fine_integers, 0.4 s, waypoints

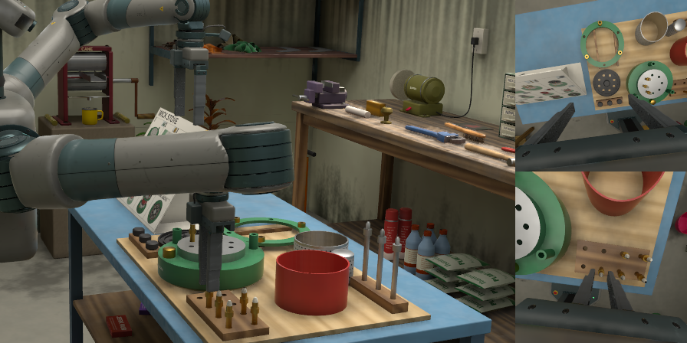R 431 -207 79, 0 0 -100, 0 -100 0, 30. L 546 260 325, 0 0 -100, 0 -100 0, 128. Base. Camera -116 -1632 646, 40 89 -22, 92 -40 4
43086,-20697,7909,-31409,34,39,2952,54566,26027,32518,31414,19,-37,12800,0,0,0

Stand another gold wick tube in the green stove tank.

43162,-20680,6111,-31358,70,3,852,54553,26075,32544,31415,20,-25,12800,-36,-37,-1
